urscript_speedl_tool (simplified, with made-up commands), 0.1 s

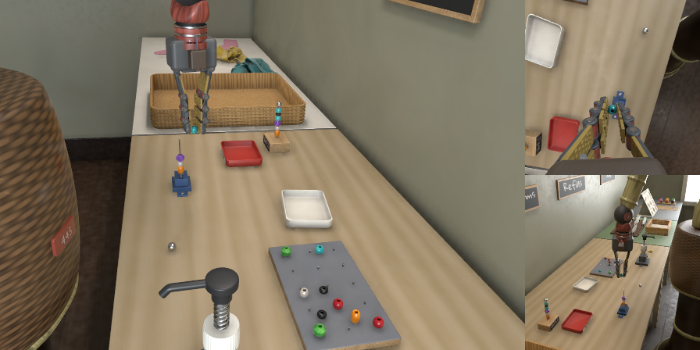R -130 349 885, 1 100 0, -90 1 -44, 14. Camera 531, 2 47 88, 100 -5 0

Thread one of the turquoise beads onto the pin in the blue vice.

speedl(in_tool([-0.121, 0.050, -0.010, 0.02, -0.03, 0.33]), a=5)
rq_move(255)
